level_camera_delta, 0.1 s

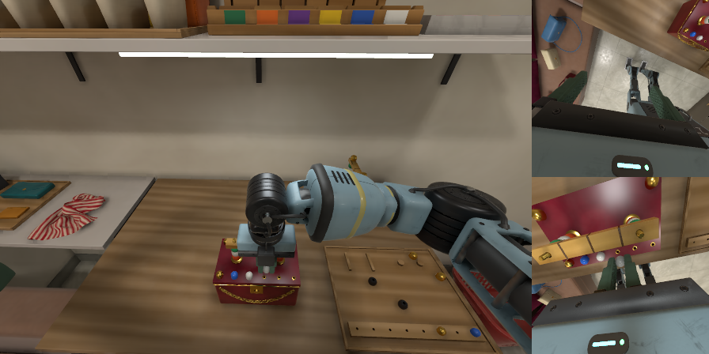R 1 454 259, 0 100 -1, 100 0 -3, 15. L -326 203 98, 0 100 0, 99 0 12, 110. Base. Head -7 37. Camera 1409, 0 60 80, 100 0 0

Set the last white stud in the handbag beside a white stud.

R495509501500500500485 L500500500 E500500
